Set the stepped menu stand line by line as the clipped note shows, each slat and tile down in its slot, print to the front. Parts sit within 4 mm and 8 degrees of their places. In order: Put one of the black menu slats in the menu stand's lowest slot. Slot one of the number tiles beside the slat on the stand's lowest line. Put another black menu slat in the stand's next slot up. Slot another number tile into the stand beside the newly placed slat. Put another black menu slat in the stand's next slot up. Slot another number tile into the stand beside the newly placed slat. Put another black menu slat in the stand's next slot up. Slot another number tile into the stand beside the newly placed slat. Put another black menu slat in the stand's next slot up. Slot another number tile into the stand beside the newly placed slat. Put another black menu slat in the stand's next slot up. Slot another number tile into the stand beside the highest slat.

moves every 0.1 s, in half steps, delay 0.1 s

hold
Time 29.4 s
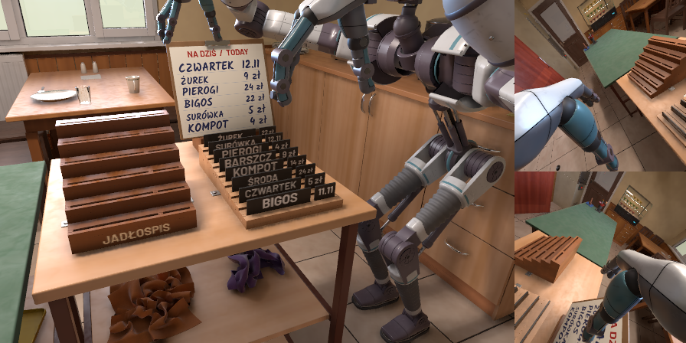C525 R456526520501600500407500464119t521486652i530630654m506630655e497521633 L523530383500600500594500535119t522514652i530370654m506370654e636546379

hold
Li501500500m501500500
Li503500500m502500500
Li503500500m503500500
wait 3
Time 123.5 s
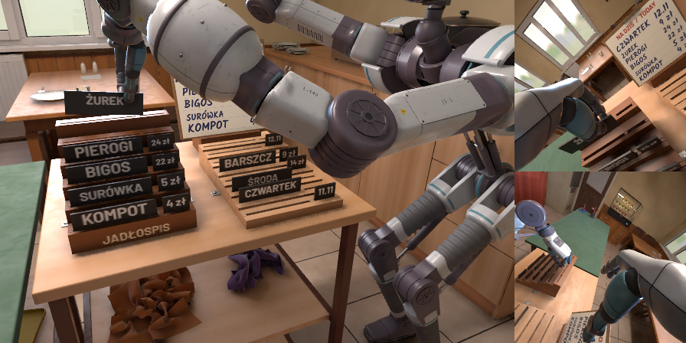C525 R461486508500600500404500471119t521486652i530630654m506630655e510504602 L427550451482598508537514408000t522452653i533432654m510433655e537553393

L494522494
L499516498
L500510500
L501506502
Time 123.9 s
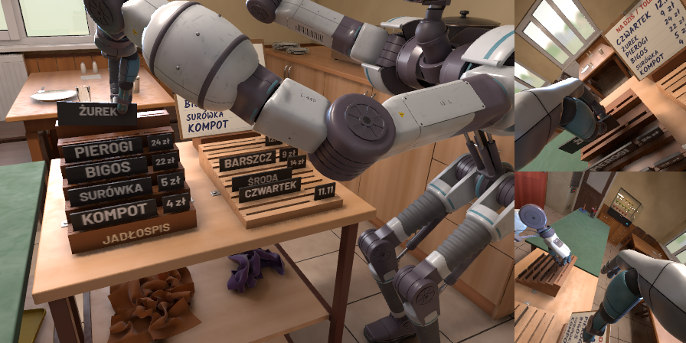C525 R461486508500600500404500471119t521486652i530630654m506630655e510504602 L426554450482598507537513408000t522452653i533432654m510433655e537554393

hold
hold
hold
L500502500
L500506500500502500500
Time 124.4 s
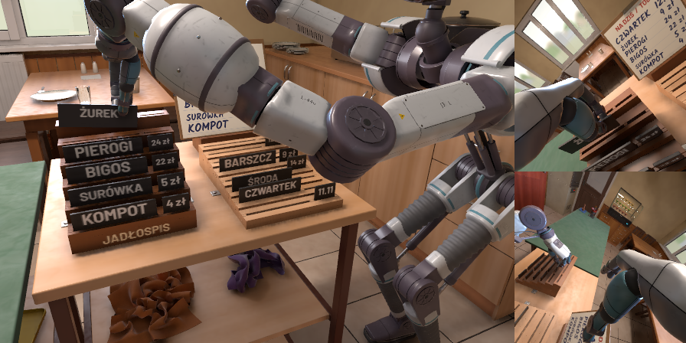C525 R461486508500600500404500471119t521486652i530630654m506630655e510504602 L426555450482598507537513408000t522452653i533432654m510433655e537555393

L500510500499504498500
L500512500501504497500
L500512500
L498512501500502500500
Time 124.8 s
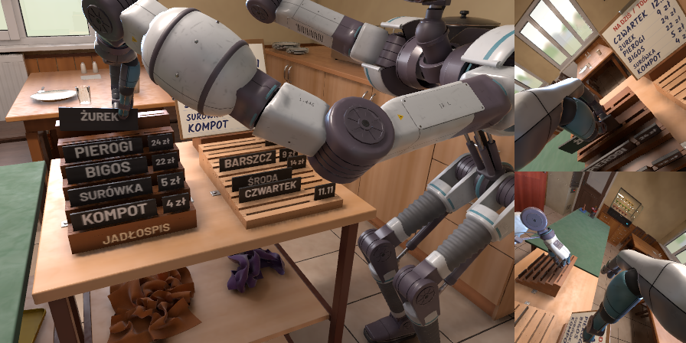C525 R461486508500600500404500471119t521486652i530630654m506630655e510504602 L426557450483598508535513407000t522452653i533432654m510433655e537556393

L499510503
L500510504
L499512503501500497500e500498500
L500512500503500494500
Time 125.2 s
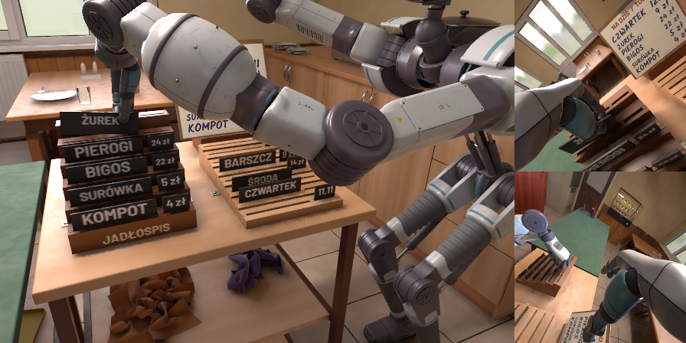C525 R461486508500600500404500471119t521486652i530630654m506630655e510504602 L426560451483598508534513407000t522452653i533432654m510433655e537557394

L499510498504500491500
L496510497504500491500
L495510498504500491500
L495510498504500491500
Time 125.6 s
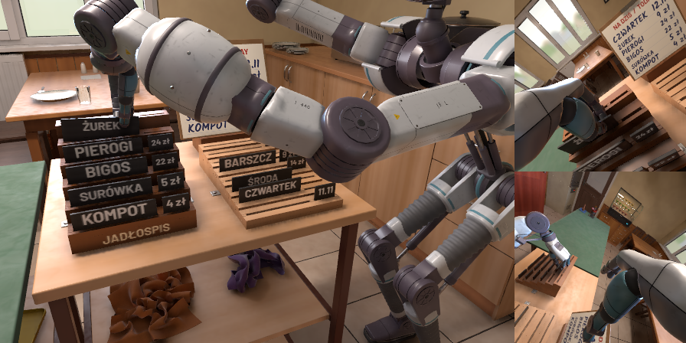C525 R461486508500600500404500471119t521486652i530630654m506630655e510504602 L426562450489599511535514407000t522452653i533432654m510433654e536556395

L496508497502500492500
hold
hold
L500500500t503479492m498511495
